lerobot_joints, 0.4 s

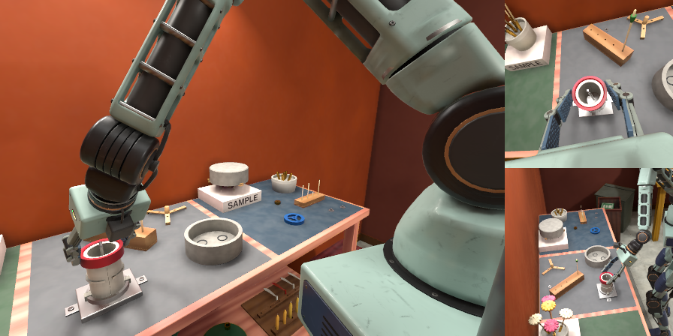R joints -34 38 33 123 68 -40 -49, 379 435 118, 58 29 -76, 45 -89 0, 74. Torso joints 417. Base. Camera -116 304 389, 91 -33 -26, -34 -94 1
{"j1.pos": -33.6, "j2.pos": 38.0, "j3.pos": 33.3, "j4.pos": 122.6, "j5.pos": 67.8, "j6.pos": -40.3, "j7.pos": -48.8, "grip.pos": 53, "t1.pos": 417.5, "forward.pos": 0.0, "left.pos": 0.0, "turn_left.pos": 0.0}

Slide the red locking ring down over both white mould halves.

{"j1.pos": -34.4, "j2.pos": 43.2, "j3.pos": 32.0, "j4.pos": 122.1, "j5.pos": 61.9, "j6.pos": -42.7, "j7.pos": -43.8, "grip.pos": 47, "t1.pos": 416.9, "forward.pos": 0.0, "left.pos": 0.1, "turn_left.pos": 0.0}
